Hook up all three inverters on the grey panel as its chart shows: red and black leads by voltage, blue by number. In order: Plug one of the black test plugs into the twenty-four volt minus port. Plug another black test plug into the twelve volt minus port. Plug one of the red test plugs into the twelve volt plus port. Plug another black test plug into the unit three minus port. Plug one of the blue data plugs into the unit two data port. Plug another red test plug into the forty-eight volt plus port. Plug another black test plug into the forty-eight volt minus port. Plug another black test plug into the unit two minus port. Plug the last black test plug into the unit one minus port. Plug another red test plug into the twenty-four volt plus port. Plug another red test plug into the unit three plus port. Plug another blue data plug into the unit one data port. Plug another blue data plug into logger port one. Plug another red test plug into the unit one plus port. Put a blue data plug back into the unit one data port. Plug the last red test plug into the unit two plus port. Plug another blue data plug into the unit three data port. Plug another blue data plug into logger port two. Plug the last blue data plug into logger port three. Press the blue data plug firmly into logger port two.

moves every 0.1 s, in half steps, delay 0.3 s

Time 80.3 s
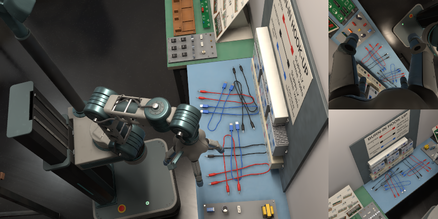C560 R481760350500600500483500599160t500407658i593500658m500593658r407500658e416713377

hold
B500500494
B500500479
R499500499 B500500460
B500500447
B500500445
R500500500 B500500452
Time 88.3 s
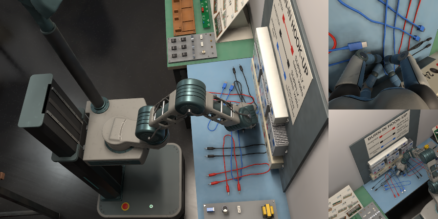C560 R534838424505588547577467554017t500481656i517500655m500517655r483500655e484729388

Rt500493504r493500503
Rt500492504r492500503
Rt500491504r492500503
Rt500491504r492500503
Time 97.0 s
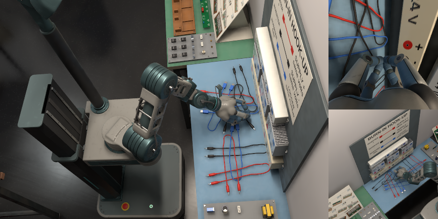C560 R537832421568573500553451430002t500490658i512500658m500510659r489500659e460725402

R503518500500500506500i494500497
R500514500500500503500
R499510501500500503500
R494506503500500503500t500503498
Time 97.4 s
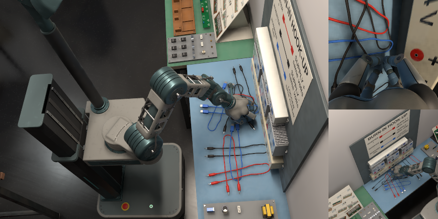C560 R541837422556583502561461431002t500490658i511500658m500511658r489500658e466726400

R481502509500500506500t500512493i481500489m500481489r519500488
R467500516500500508500t500524484i465500475m500465474r535500474
R460500520499500510500t500531476i456500460m500455459r544500459
R457500520499500510500i456500461m500456460r544500460
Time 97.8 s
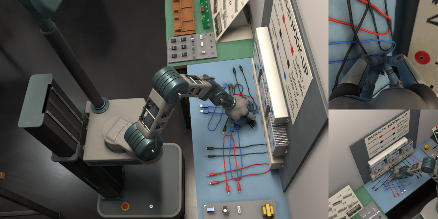C560 R539838423553585502562462431001t500490658i511500658m500510658r489500658e466726401

R461500519499500510500t500530478r543500461
R471496514500500508500r543500461
R488486508m500456461
R499476501500500503500t500528480i458500465m500458464r542500464
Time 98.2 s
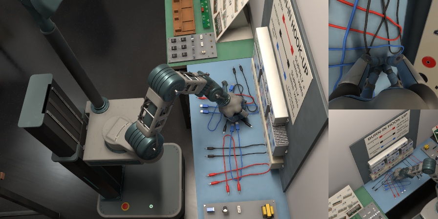C560 R531838427548588501564466431000t500492656i509500657m500508657r491500657e463724402

R501470496500502503500t500514490i475500481m500475481r525500481
R499466489502508507500t500493499i502500496m500502496r498500496
R500464479503524511500t500482501i517500500m500518500r483500500
R500468470503544514500i517500501r483500501
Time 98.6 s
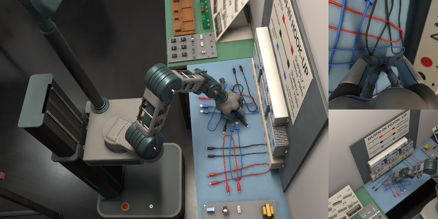C560 R529834428545589501565468431000t500491656i509500657m500509657r491500657e461722400

R501478463502566513500
R498488458502578510500i506500501r494500501
R498492458500582506500
R497492462497576503500
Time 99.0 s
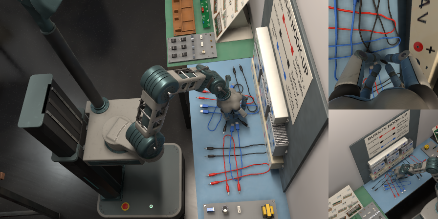C560 R529827422536593492544475414031t500475657i525500657m500524657r475500657e460720398

R496494472496560502500
R498498482497538500500
R500498492499518499500
R500500497
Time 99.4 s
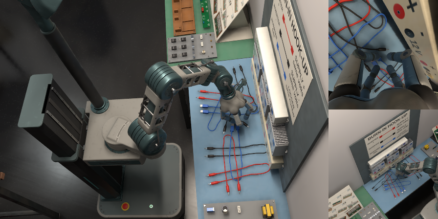C560 R527826414525594475496476403034t500474657i526500657m500526657r474500658e463721402

hold
hold
hold
R513516506492496490500
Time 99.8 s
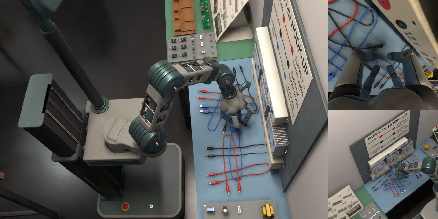C560 R527826413523593473487475404034t500474657i526500657m500526657r474500658e464721403

R528532514486492482500
R535544518482490478500
R533548517482492478500e527544560
R520544510487494485500
R509534505
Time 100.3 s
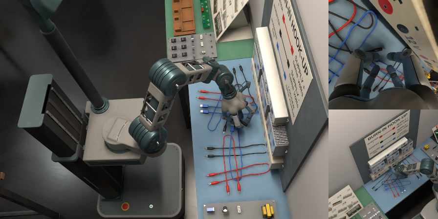C560 R530829414529591469488471405034t500474657i526500657m500526657r473500658e466724407

R501522501
Rr493500503
Rt500501499i495500498m500495498r498500501
Rt500509496i482500492m500482492r511500495
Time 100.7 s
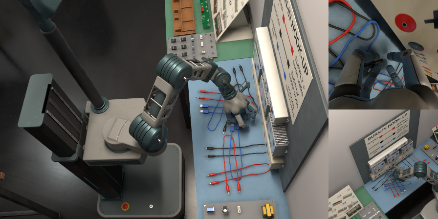C560 R535837416539584463489464407033t500475657i526500657m500526657r481500654e471731417

Rt500519491i468500482m500468482r524500486
Rt500524486i463500474m500463474r532500477
Rt500517490i477500484m500477484r525500483
Rt500509495i487500492m500487492r518500489
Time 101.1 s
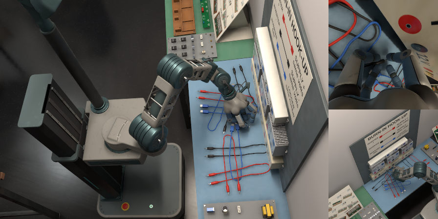C560 R535838416539584463489464407017t500480654i517500654m500517654r486500652e471731417

R499500499t500505498i494500497m500493496r512500493
R497500497t500504499i495500498m500494497r510500494
R496500496t500512494i484500489m500483489r521500486
R494502495t500518488i475500480m500475480r529500477
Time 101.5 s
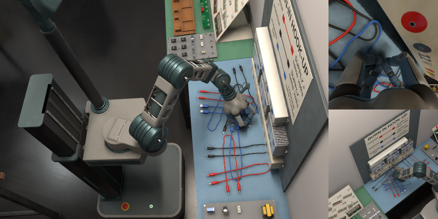C560 R535838416539584463489464407005t500485652i509500650m500510650r488500652e471731417

R496504496t500519488i475500479m500474479r530500476
hold
R500504497r530500476
Ri476500481
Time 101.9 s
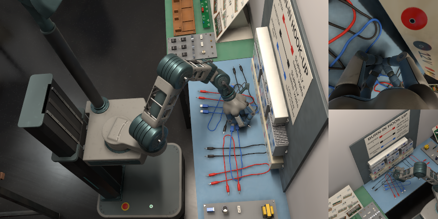C560 R534838415539584463489464407005t500485652i508500650m500509650r488500652e470731417

hold
R499500499
R499496499
R500492500
